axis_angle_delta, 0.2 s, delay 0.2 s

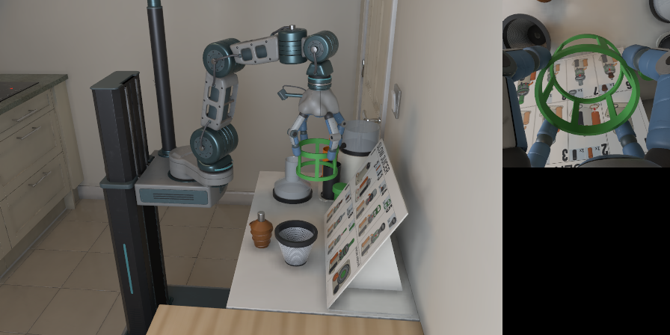R 484 -259 278, 0 0 -100, 84 55 0, 107, tips 0 -62 157, 63 0 158, 0 64 158, -63 0 158. Base. Camera 460 -1446 761, -12 90 -42, 99 12 -2

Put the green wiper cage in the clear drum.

position: 4.2 8.8 3.0; rotation: 0.65 0.66 0.36 0.1; gripper: 9.2; thumb: 0.0 1.3 -0.1; index: -2.0 0.0 -0.2; middle: 0.0 -1.9 -0.2; ring: 2.0 0.0 -0.2
base: 0.0 0.0 0.0
